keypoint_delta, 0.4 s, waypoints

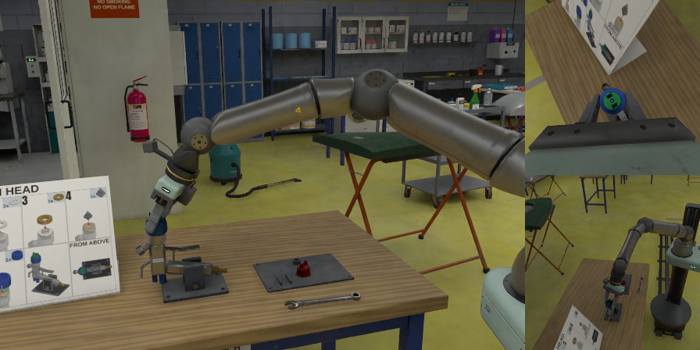R -243 359 955, -49 86 9, 18 0 98, 45. Base. Camera 1383, -1 26 97, 100 2 0

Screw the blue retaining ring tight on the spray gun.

R483501470507500585560500536 B500500500
